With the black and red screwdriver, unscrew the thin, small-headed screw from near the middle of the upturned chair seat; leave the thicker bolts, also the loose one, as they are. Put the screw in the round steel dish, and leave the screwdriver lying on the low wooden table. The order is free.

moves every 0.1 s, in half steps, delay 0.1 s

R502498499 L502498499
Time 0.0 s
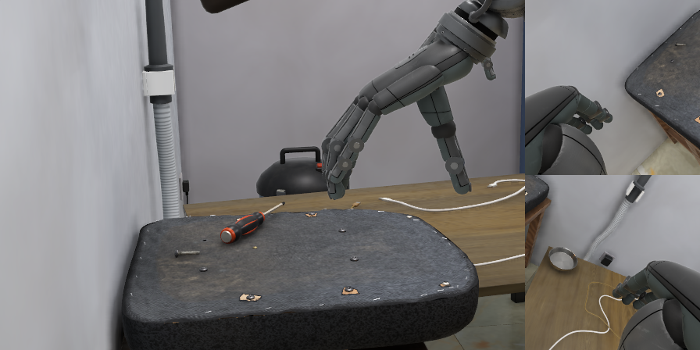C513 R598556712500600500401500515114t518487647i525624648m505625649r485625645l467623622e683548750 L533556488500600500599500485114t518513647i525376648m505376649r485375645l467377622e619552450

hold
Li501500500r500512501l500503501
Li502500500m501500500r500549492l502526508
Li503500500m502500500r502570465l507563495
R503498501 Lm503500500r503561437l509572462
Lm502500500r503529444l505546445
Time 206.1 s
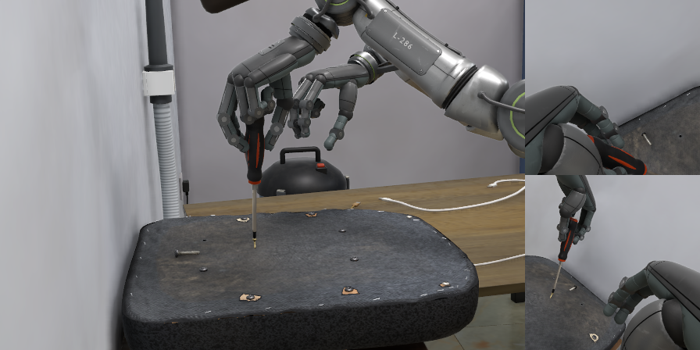C513 R518571635467587464422453458044t518524648i528586649m508586649r488548579l474547571e627578675 L492560572491600500596509528020t515463647i528426648m507424649r488450567l474451561e589550543

L528508510503400501500
L522506511501424502500t507476492i498509497
L515506509498444501500
L512506508497454499500
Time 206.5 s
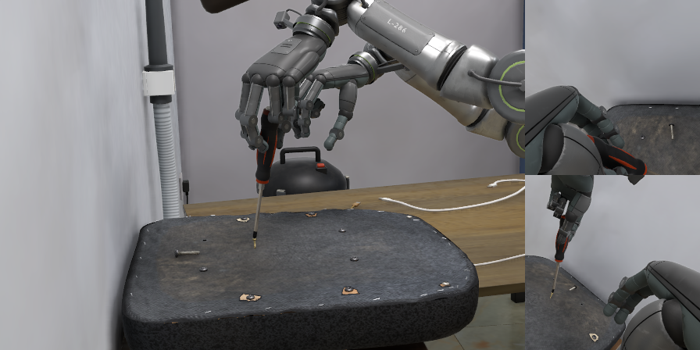C513 R518571635467587464422453458044t518524648i528586649m508586649r488548579l474547571e627578675 L496560574490600497566508575020t516463647i528426648m507424649r488449567l474450561e590542556

L510506509499456498500
L510506509500458500500
L510506504500466500500t508476492
hold
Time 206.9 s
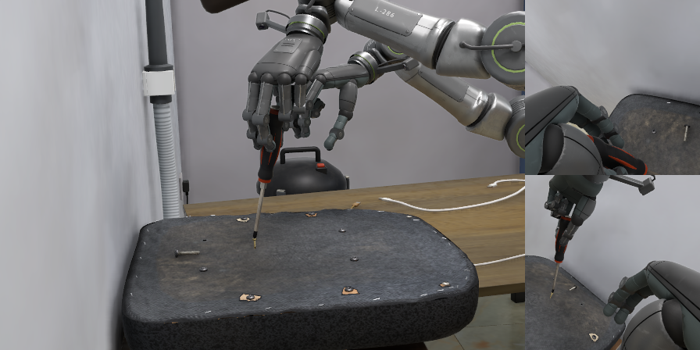C513 R518571635467587464422453458044t518524648i528586649m508586649r488548579l474547571e627578675 L497560576491599495545509589020t516463647i528426648m507424649r488449567l474450561e590529563

hold
hold
hold
L502506495499514498500t505484495i499506498m500510496
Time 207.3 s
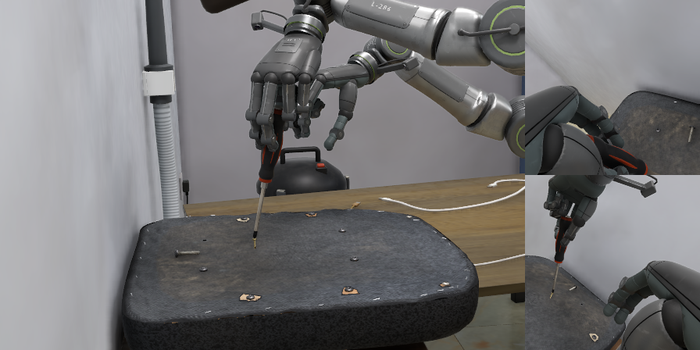C513 R518571635467587464422453458044t518524648i528586649m508586649r488548579l474547571e627578675 L498560576492599494540509591020t517463647i528426648m507424649r488449567l474450561e590524565

L498506490499528498500t501496499i500502499m500502499
L497506486499538498500t500501500i500499500m500499500
L496506484499540498500
L495504487499542498500t500501500i500499500m500499500
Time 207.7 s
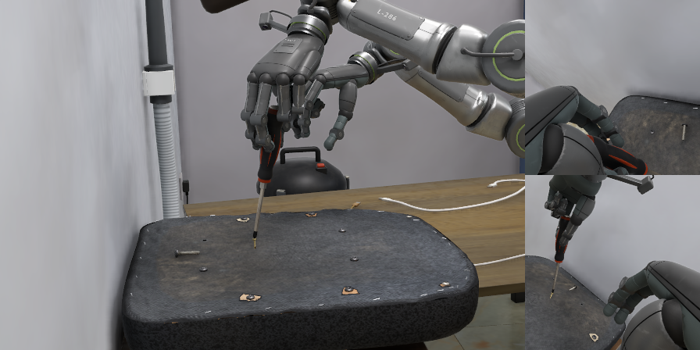C513 R518571635467587464422453458044t518524648i528586649m508586649r488548579l474547571e627578675 L497560575492600495554509584023t517465647i529424648m507423649r488449567l474450561e590532562

L495500487500544500500i500499500m500499500
L489496489499562498500t500503500i500497500m500496500
L482494488497586499500t500503500i500496500
L475492491495606498500i500498500
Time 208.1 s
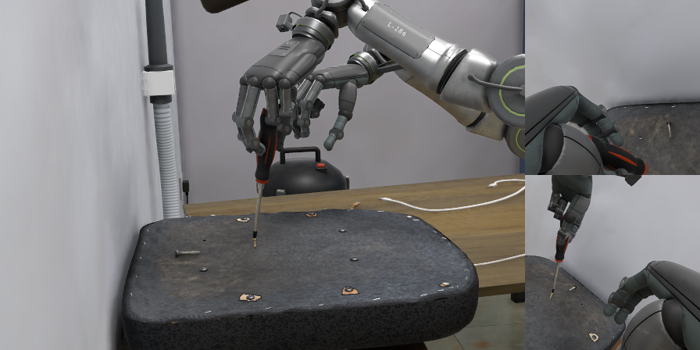C513 R518571635467587464422453458044t518524648i528586649m508586649r488548579l474547571e627578675 L495561574492600497577508563028t517467647i528422648m507420649r488449567l474450561e590543555

L474490493493616499500t501502500i500499500r500502504l500502504
L476490499494616500500i500500501
L478488505496612501500i500499501r500503505l501502507
L482490509496608501500t500501501r500501507
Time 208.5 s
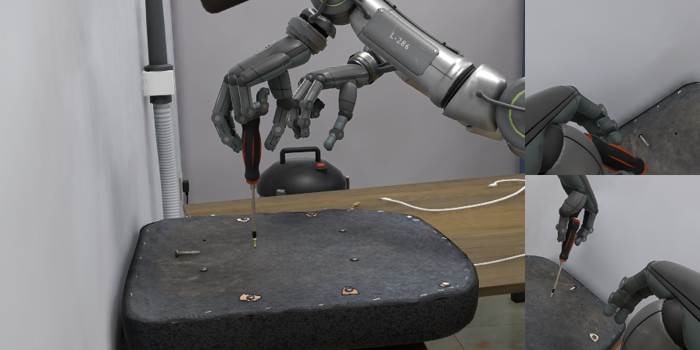C513 R518571635467587464422453458044t518524648i528586649m508586649r488548579l474547571e627578675 L491560573492600498600508500032t518469647i529420649m507419649r488451570l474452564e589549542

L487492510497600503500l501501505
L489494511500596504500l500500502
L493494509501580504500i500499500r500500503l500500502
L496494506501550502500
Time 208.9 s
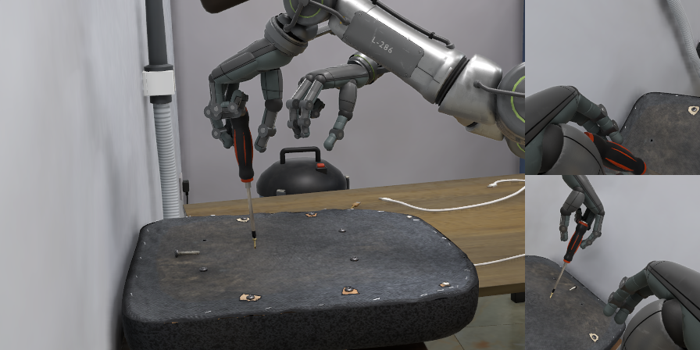C513 R518571635467587464422453458044t518524648i528586649m508586649r488548579l474547571e627578675 L488559575491600500582508443033t517470648i528419649m507419649r488452576l474453569e585543532

L501494502503522501500
hold
hold
L504498499500500500500
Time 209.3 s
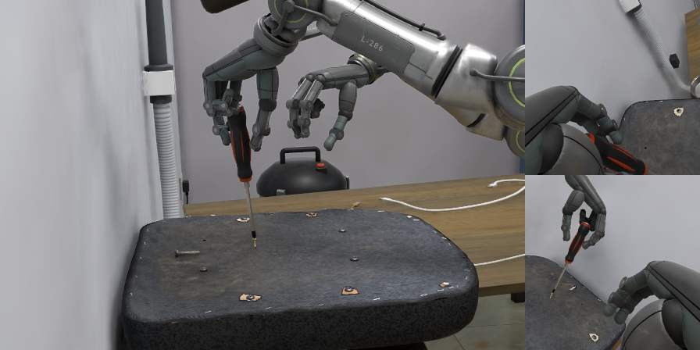C513 R518571635467587464422453458044t518524648i528586649m508586649r488548579l474547571e627578675 L487559576490599502572509431034t517470648i529418649m507419649r488452578l474453570e584537530

Lt500496500i500503500m500503500
Lt500494500i500506500m500507500
L503498501t500494500i500509500m500506500
Lt500495500i500505500m500506500
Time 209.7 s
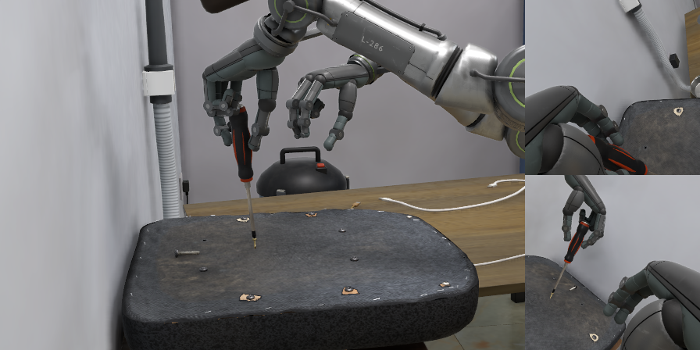C513 R518571635468587464422453458044t518524648i528586649m508586649r488548579l474547571e627578675 L487559576490600502572509431026t518466648i529422649m507423649r488452578l474453570e584538530

Lt500500499i500505500m500500499
Lt501491498i499503499m500505498
Lt502481494i498507497m500509496r500500497l501500497
Lt503475492i498509496m500512495
Lt502481494i499507497m500510496r500500496
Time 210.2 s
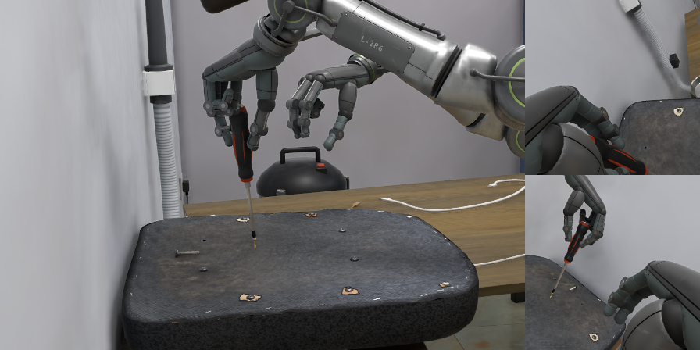C513 R518571635468587464422453458044t518524648i528586649m508586649r488548579l474547571e627578675 L487559576490600502572509431020t518464648i528427649m508424649r488452577l475453569e584537530

L504500499i499507498r500500497l501499497
L506502498500488500500r500500497
L507504495502460499500t501482495r500500497l501499497
L510508492504434499500t501481494i498508498m499511496r500499497l500500497
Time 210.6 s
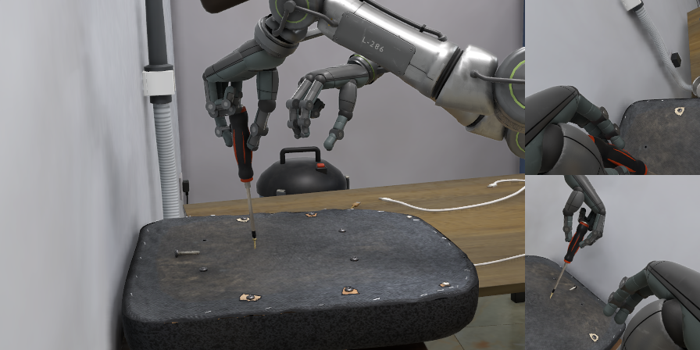C513 R518571635467587464422453458044t518524648i528586649m508586649r488548579l474547571e627578675 L487559575490600502574509434020t518463648i528427649m508424649r489452573l475452566e584538530

L513508490504416499500t502478493i498509497m499512495r500499497
L517508489506404498500t504476492i498509497m499513495r500499497l500500497
L519508488506398498500t506474491i499509497m499514495r499499497l500499498
L524508490506390498500
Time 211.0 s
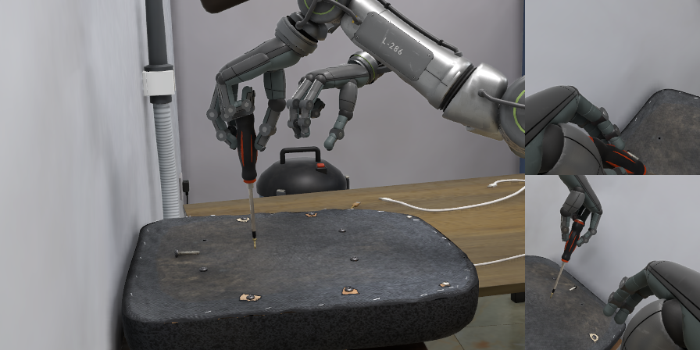C513 R518571635467587464422453458044t518524648i528586649m508586649r488548579l474547571e627578675 L489559574491600501597509478019t515463648i528429648m508424649r489451569l475452562e587547534

L527508493504384500500r499499498l500499499
L530508501504380500500
L533508506503382501500
L528508510501400502500r500498499
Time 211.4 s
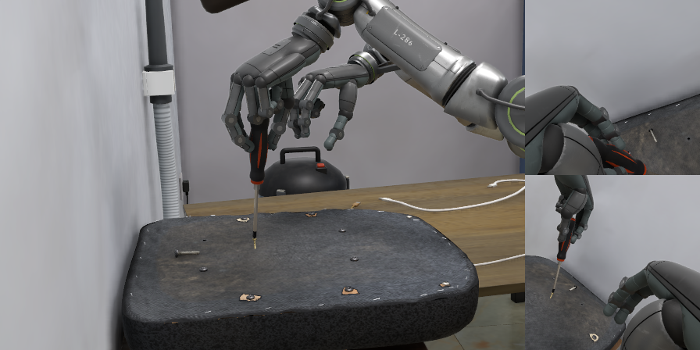C513 R518571635467587464422453458044t518524648i528586649m508586649r488548579l474547571e627578675 L494560573491600500589508545019t516463647i528429648m507424649r488450568l474451561e590549547

L522506511498424501500
L515506509497444499500
L512506508499454498500
L510506509499456498500
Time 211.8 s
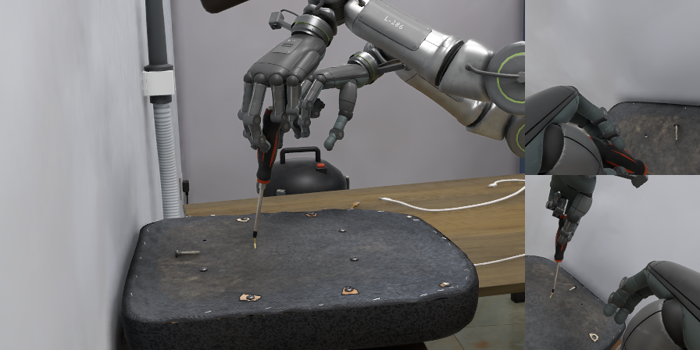C513 R518571635467587464422453458044t518524648i528586649m508586649r488548579l474547571e627578675 L497560574491599496560509579019t516463647i529429648m507424649r488449567l474451561e590539558

L512506508499458498500
L511506506499468498500t507475491i498509497m499514494r500500499
hold
hold
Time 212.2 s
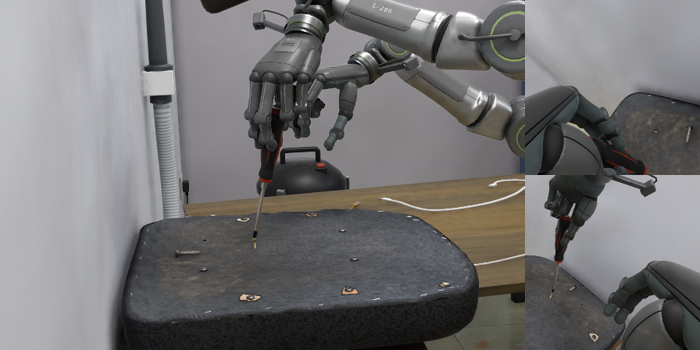C513 R518571635467587464422453458044t518524648i528586649m508586649r488548579l474547571e627578675 L498560576491599494542509591019t516463647i529428648m507424649r488449567l474451561e590526564

hold
L507506495499498498500
hold
hold
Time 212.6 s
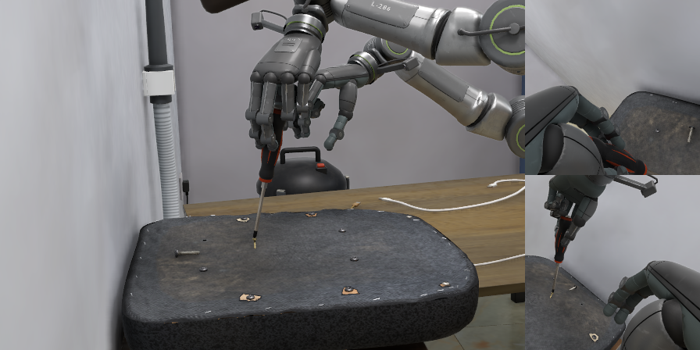C513 R518571635467587464422453458044t518524648i528586649m508586649r488548579l474547571e627578675 L498560576492599494540509591019t517462647i528428648m507424649r488449567l474451561e590524565

L501506493501514497500t506477492i498509497m500513495
L500506489501528497500t503490497i499504499m500506498
L498506486499538498500t499500500i501500500m499500500
L497506486499540498500t500501500i500499500m500499500
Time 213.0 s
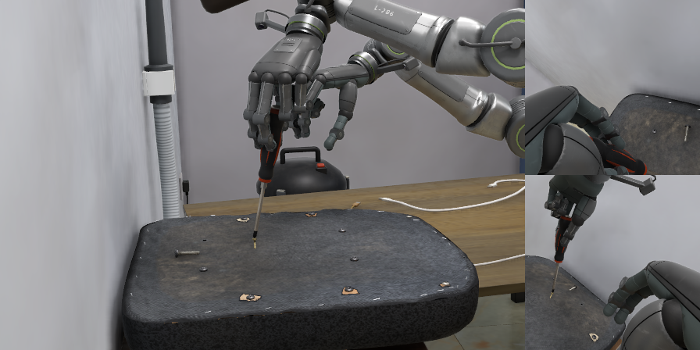C513 R518571635467587464422453458044t518524648i528586649m508586649r488548579l474547571e627578675 L497560576491600495549509587020t517463648i528428648m507424649r488449567l474451561e590528563

L497506488499542498500m500499500
L495504487499544498500t500501500i499499500m500499500
L488502487497562497500t499501500i500499500m500498500
L480498489497586497500t499505500i500495500m500495500r500501502l500501502
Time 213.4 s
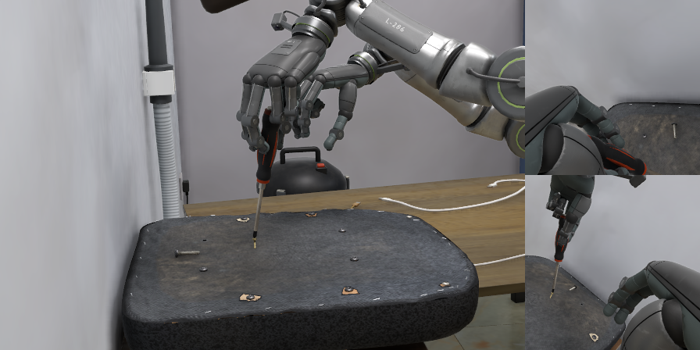C513 R518571635467587464422453458044t518524648i528586649m508586649r488548579l474547571e627578675 L496560574491600497569509572024t518465648i529425649m507422649r488449567l474451561e590540557

L475494491495606498500t500506500i500493500m501495500l501503503
L474490493495618498500i499493500m501497500r500502507l501502506
L476488499494618500500t501502500i500497500m501500500r500501505
L478488505494614502500t501499500m500501500r500501503l500500503
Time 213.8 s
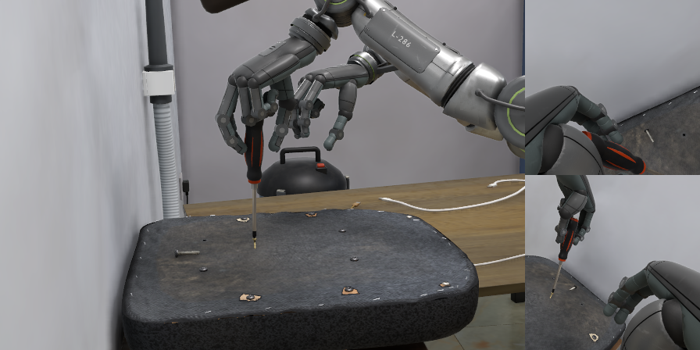C513 R518571635467587464422453458044t518524648i528586649m508586649r488548579l474547571e627578675 L492560573493600498598508518036t517471648i528418649m508417649r488451571l475453565e590549546

L482490509497608503500r500502504l500500502
L487492510497602503500r500502504l500500502
L489492511499596503500
L493494509500580504500r500500502l501500502
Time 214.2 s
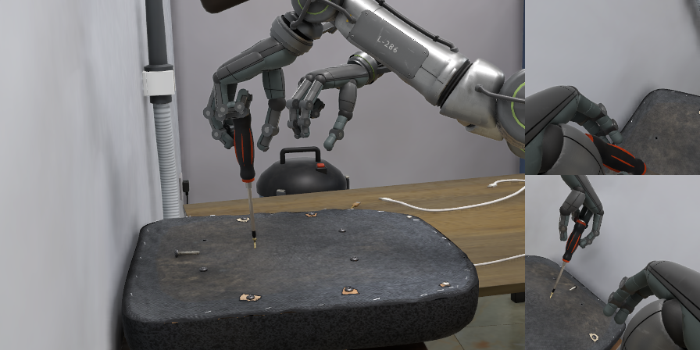C513 R518571635467587464422453458044t518524648i528586649m508586649r488548579l474547571e627578675 L488559575491600499589508455034t518470648i529418649m507418649r488453576l474453568e586545534

L496492506501552504500r500499502l501500502
L501494502
Ll500500501
Ll500500501
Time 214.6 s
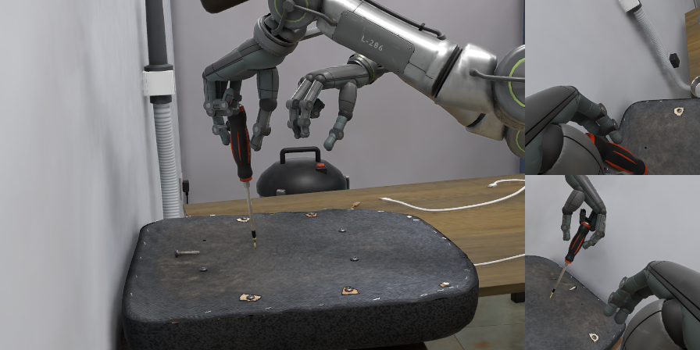C513 R518571635467587464422453458044t518524648i528586649m508586649r488548579l474547571e627578675 L487559576490599502572509431034t518470648i529418649m507418649r488452578l475453570e584537530

hold
Lt500498500i500501500m500503500
Lt500495500i500505500m500506500
Lt500491500i500508500m500509500
Lt500491500i500510500m500505500
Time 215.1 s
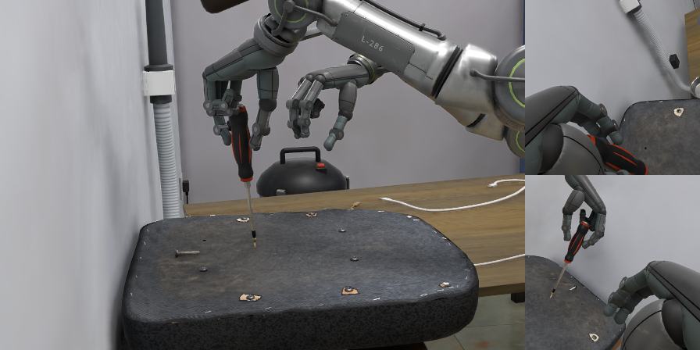C513 R518571635468587464422453458044t518524648i528586649m508586649r488548579l474547571e627578675 L487558576490599502572509431028t518467648i529421649m507422649r488452579l475453571e584538530

Lt500502500i499504500m500501500
Lt500499499i499499500m500502499
Lt501490497i499502499m500507497r500500499l500500499
Lt502479494i499507498m500510496r500500496l501500497
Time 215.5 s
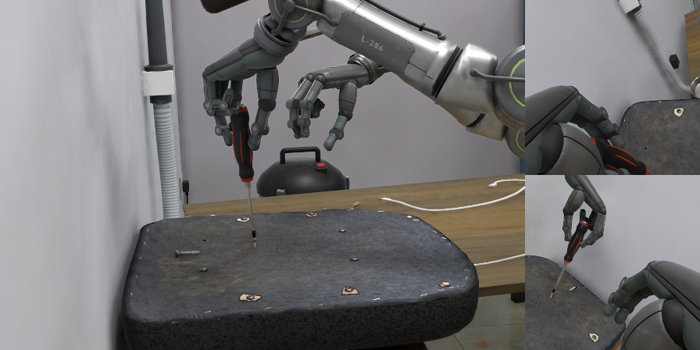C513 R518571635467587464422453458044t518524648i528586649m508586649r488548579l474547571e627578675 L487558576490599503572509431024t518466648i528425649m507424650r488452579l475453571e584538530

Lt502472491i498512496m499514494
Lr500500496l501499497
Lt502475491m499515494r500500497l501499497
L503500501500498500500r500500497
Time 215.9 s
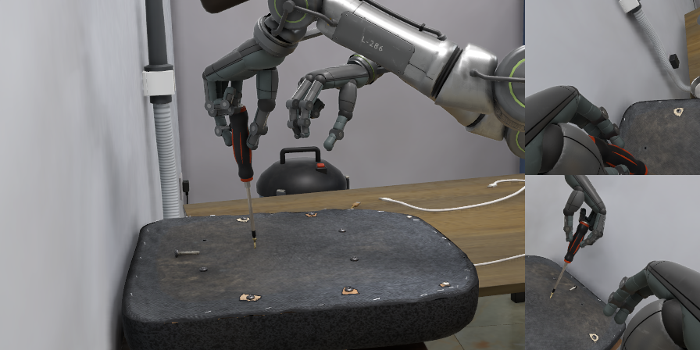C513 R518571635468587464422453458044t518524648i528586649m508586649r488548579l474547571e627578675 L487559576490599502572509431019t519462648i528427649m507424649r488452574l475453567e584538530

L504504499500488500500r500500497l500500497
L507506495502460499500r500499497l500500497
L511508489504434499500
L513510488504416499500t501476492r500499497l500499497
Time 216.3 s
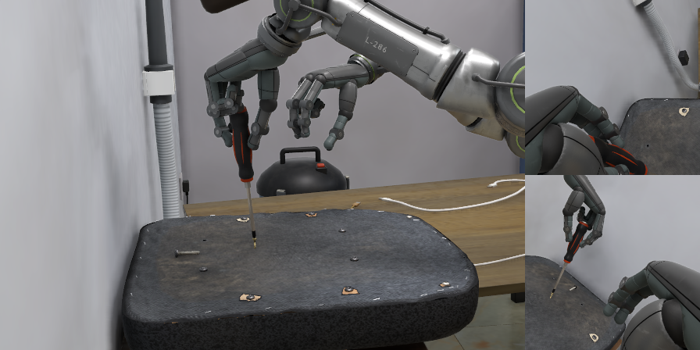C513 R518571635467587464422453458044t518524648i528586649m508586649r488548579l474547571e627578675 L488559575490600502580509441019t518462647i528427648m507424649r489452571l475452564e584540530

L517510489506404498500
L520510490506396498500r499499497
L525510492506388498500
L528510495504384499500t503475491r499499498l500499499
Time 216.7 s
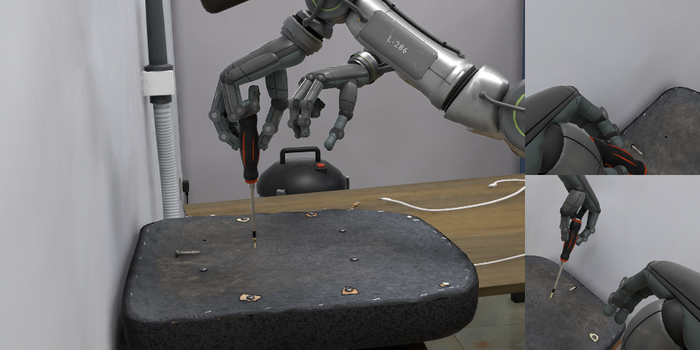C513 R518571635467587464422453458044t518524648i528586649m508586649r488548579l474547571e627578675 L490559573491600501599509494019t517462648i528427648m507424649r488450568l474451561e588549537

L530510501504382500500
L533510506503382501500
L527510508501400502500
L522508511498424501500
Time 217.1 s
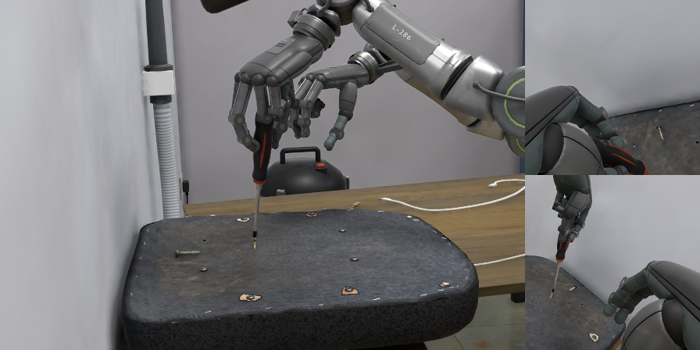C513 R518571635467587464422453458044t518524648i528586649m508586649r488548579l474547571e627578675 L495559573491600499580508559019t517462647i528428648m507424649r488450567l474450560e590546551

L515508509498444501500
L512508508499454498500
L510508509499456498500
L512508508499458498500
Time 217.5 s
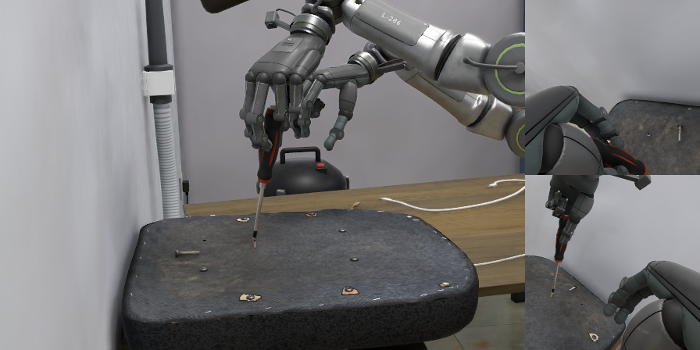C513 R518571635467587464422453458044t518524648i528586649m508586649r488548579l474547571e627578675 L497559575491599496555509583019t517462647i528427648m507424649r488450567l474450560e590536560

L510508504500468500500
hold
L507508497499492498500
hold
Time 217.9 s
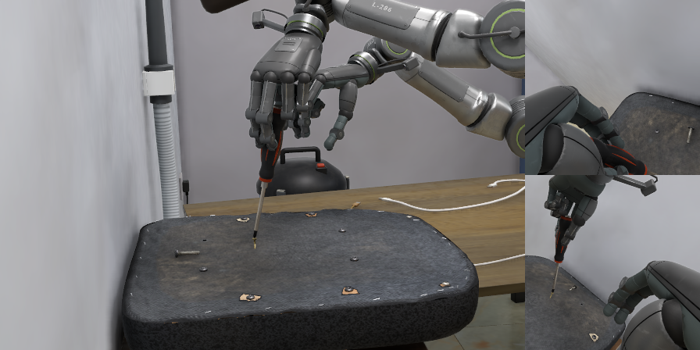C513 R518571635467587464422453458044t518524648i528586649m508586649r488548579l474547571e627578675 L498559576491599494541509591019t517462647i528427648m507424649r488450567l474450560e590525564

hold
hold
L501508493499514498500t503478493i499509498m499514495r500499499
L500508489499528498500t501490497i500504499m500506498r500499500
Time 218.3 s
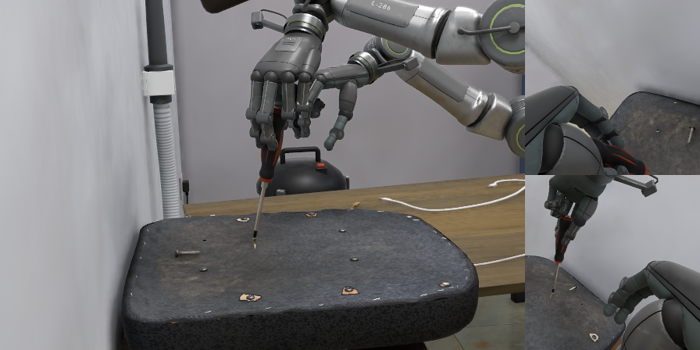C513 R518571635467587464422453458044t518524648i528586649m508586649r488548579l474547571e627578675 L498559576491599494540509591019t517462647i528427648m507424649r488450567l474450560e590523565

L498508486499538498500t500501500i499500500m501500500r500501500
L497508486499540498500i499499500m500499500r500501500
L497506486499542498500t500501500
L495504487499544496500i500499500m500499500
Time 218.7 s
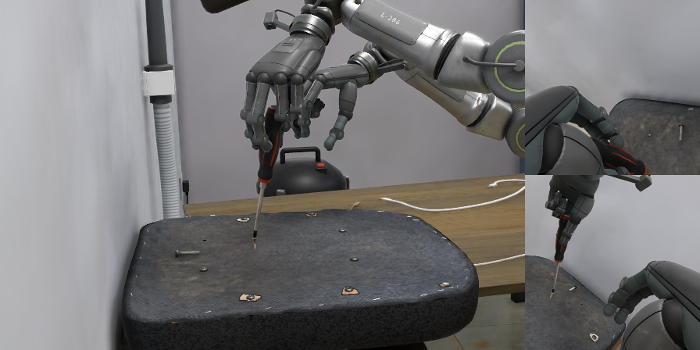C513 R518571635467587464422453458044t518524648i528586649m508586649r488548579l474547571e627578675 L497560575491599495559509580022t518464648i528426649m507423650r488450567l474450560e590535560

L488502487499562496500t499502500i500498500m500498500
L480498489496586495500t499506500i500495500m500495500r500500502l500501502
L477496490495606498500t500507500i500493500r500501505
L474490493495616498500t500505500m500498500r500502508l500501505
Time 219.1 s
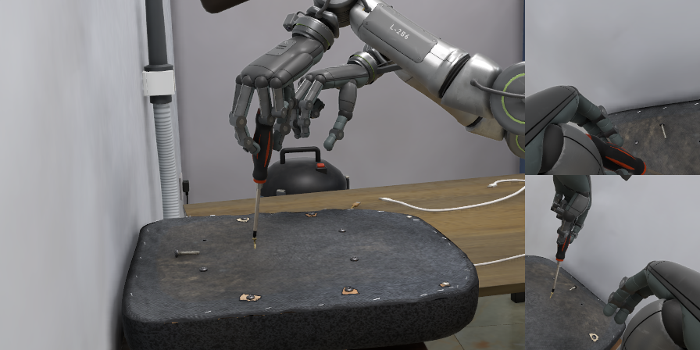C513 R518571635468587464422453458044t518524648i528586649m508586649r488548579l474547571e627578675 L494560573492600497586508551030t517468648i528422649m507419650r488450568l474451561e590545553

L476490499494618500500t501501500i500498500r500501507l502503505
L479488506494614502500r500500505l501502506
L482490509497610503500r500500502l501501505
L487492510499602503500r500500503
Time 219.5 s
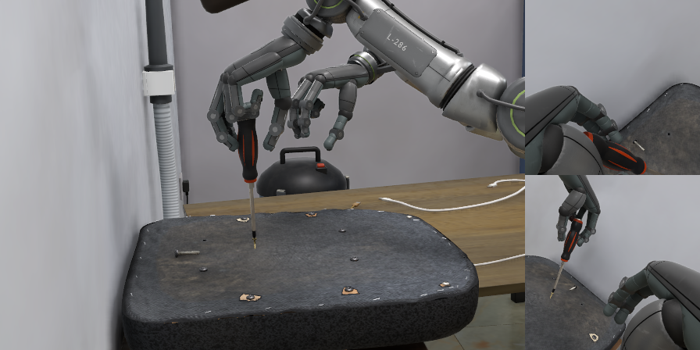C513 R518571635467587464422453458044t518524648i528586649m508586649r488548579l474547571e627578675 L490559574492600498598508484035t518471648i528418649m507418650r488452576l475454568e588548539

L489492511499596503500
L493494509500580504500l500500501
L496492506501552504500
hold
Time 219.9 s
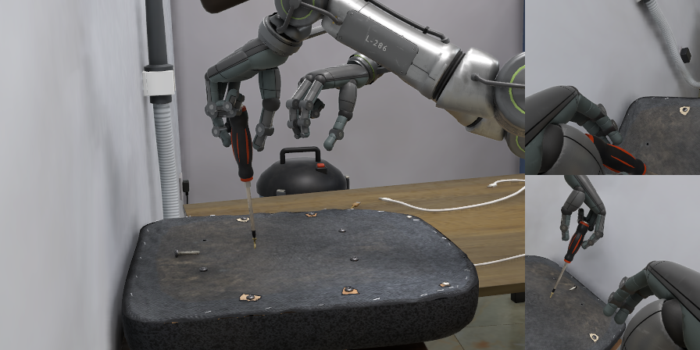C513 R518571635467587464422453458044t518524648i528586649m508586649r488548579l474547571e627578675 L488559576491600501576508435034t518470648i528418649m507418650r488452578l474453570e584540531

hold
hold
hold
Lt500498500i501501500m500504499
Lt500495500i501505500m500507499
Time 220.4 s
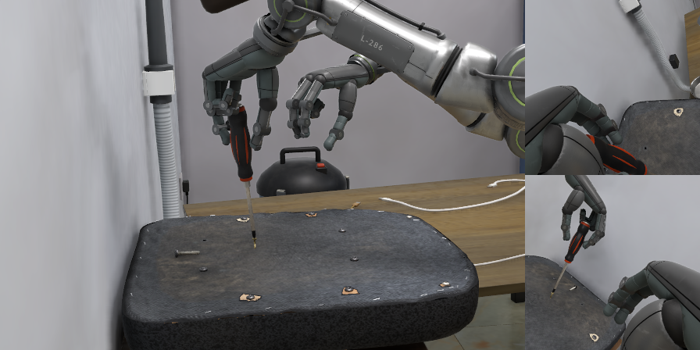C513 R518571635468587464422453458044t518524648i528586649m508586649r488548579l474547571e627578675 L487558576490600503572509431034t518470648i528418649m507418650r488452578l474454570e584537530

Lt500491500i500508500
Lt500491500i500510500m500505500
Lt500496499i499500500m500502499
Lt501489496i499501498m500507496r500500497l501499498
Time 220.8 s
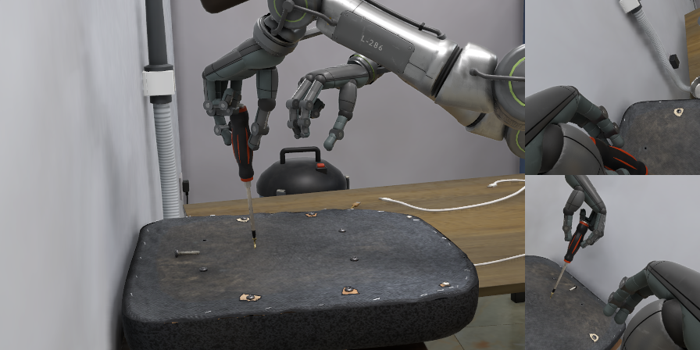C513 R518571635468587464422453458044t518524648i528586649m508586649r488548579l474547571e627578675 L487558576490599503572509431024t518466648i528425649m507423650r488452578l474454570e584537530

Lt502484494i498503497m500509495l501499497
Li499505498m500509496r500500496
L504498500t501484496i499507499m500511497r500500497l501499497
L504500500t500485496r500500497l501499497
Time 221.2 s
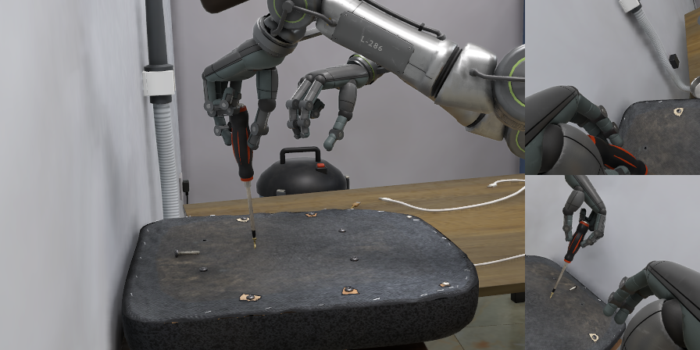C513 R518571635468587464422453458044t518524648i528586649m508586649r488548579l474547571e627578675 L487559576490600503572509431022t519464647i527424648m507423648r488452575l475453568e584537530

L506502498500488500500r500500497
L507506495502460499500r500499497l500500497
L510508492503434497500t500483495m499511496r500499497
L513510488503416497500t500480494i499508498m499512496r500499497l500500497
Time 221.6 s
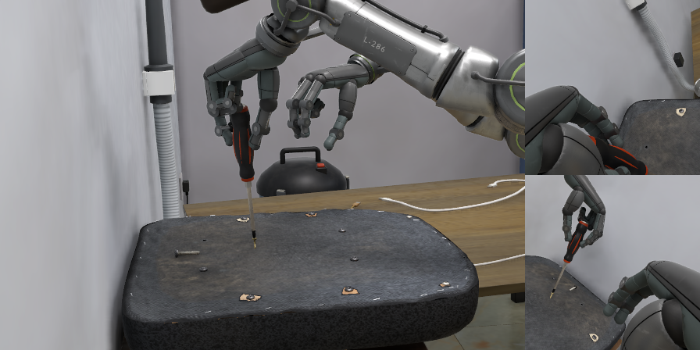C513 R518571635467587464422453458044t518524648i528586649m508586649r488548579l474547571e627578675 L488559575490599502577509437022t519464647i527425648m508424649r488452572l475452565e584540530

L517510489504404499500t502477493m499514495r500499497
L519508488504396499500t505477492i499509497m500514494l500499498
L525508492506388500500i499508497r499499498
L528508495506384500500t507477492r499499498l500499499
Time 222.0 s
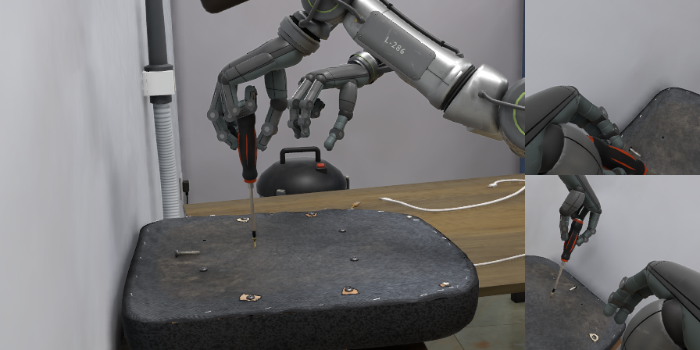C513 R518571635467587464422453458044t518524648i528586649m508586649r488548579l474547571e627578675 L490559573491600500599509485021t514464647i528427648m507424649r488451568l475451562e588549537

L531508503504382500500
L531508507503382501500
L528506510501400502500
L522506511501424502500t508477493r500499500
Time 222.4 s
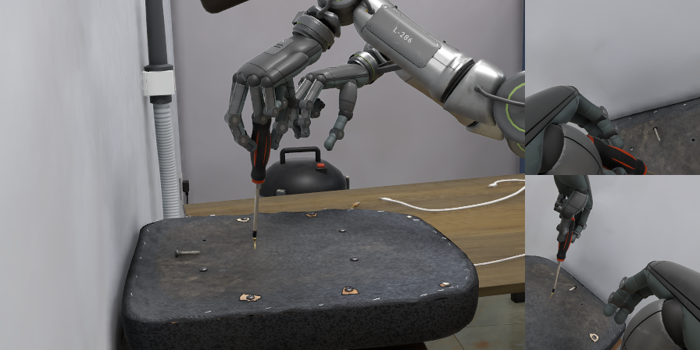C513 R518571635467587464422453458044t518524648i528586649m508586649r488548579l474547571e627578675 L494560573491600499585508552020t515463647i528427648m508424649r488450567l474450561e590546551

L515506509500444500500
L512506508499454498500
L510506509499458498500
L510506509500458500500
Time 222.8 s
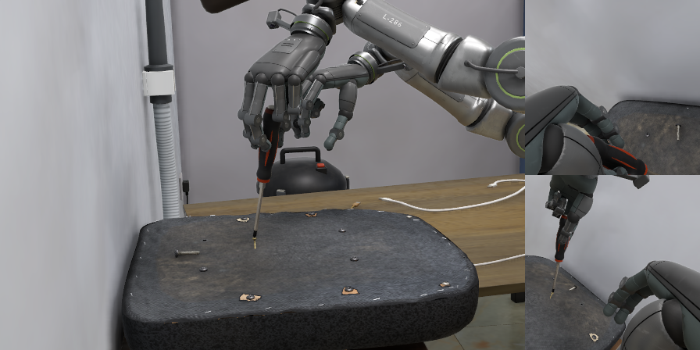C513 R518571635467587464422453458044t518524648i528586649m508586649r488548579l474547571e627578675 L497560575491600496558508581021t516464647i528426648m508424649r488449567l474450561e590536560

L510506504500466500500
L509506501
hold
hold
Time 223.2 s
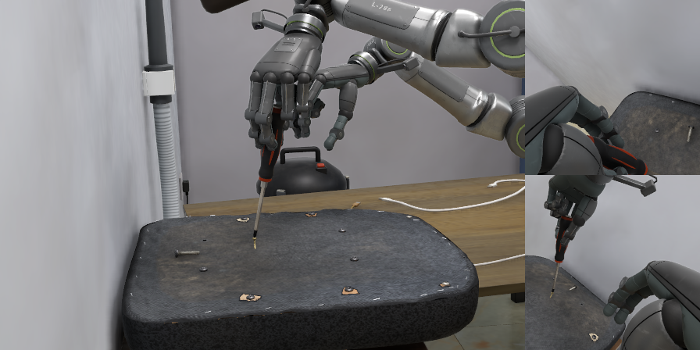C513 R518571635467587464422453458044t518524648i528586649m508586649r488548579l474547571e627578675 L498560576492599494540509591021t516464647i528426648m508424649r488449567l474450561e590524565

Lt508476492m499514494
Lt507479493i498507498m499513495
L502506495499510498500t503490498i499503499m499506498
L499506492499524498500t499500500i500501500m501500500
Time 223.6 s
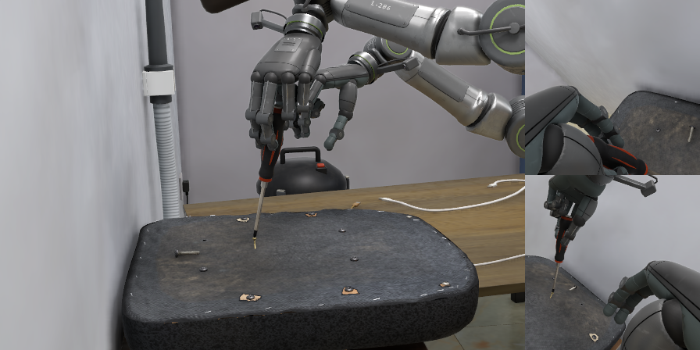C513 R518571635467587464422453458044t518524648i528586649m508586649r488548579l474547571e627578675 L498560576492600494540509591021t517463647i528426648m508424649r488449567l474450561e589523565

L497506488499534498500t499501500i501500500m501499500
L497506486500540500500i500499500
L497502486500542500500t501500500i500499500m500499500
L497498486498542501500t500501500i500498500m500498500
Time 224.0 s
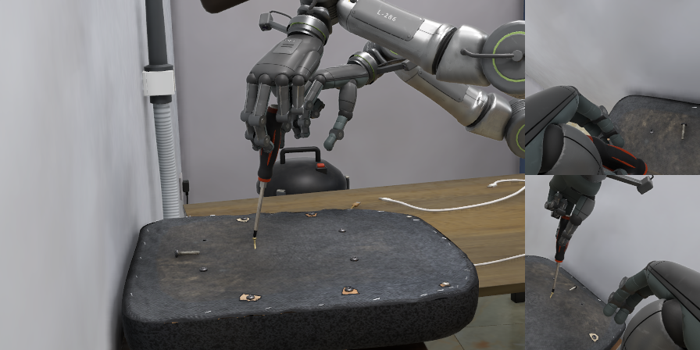C513 R518571635468587464422453458044t518524648i528586649m508586649r488548579l474547571e627578675 L497560575492600495555508583024t516466647i529425648m508423649r488449567l474450561e590534561

L491496489497556499500t500503500i500497500m500496500
L483496490497578497500i500497500
L477494490497600497500r500501501l500501501
L475492491495614498500r500501502
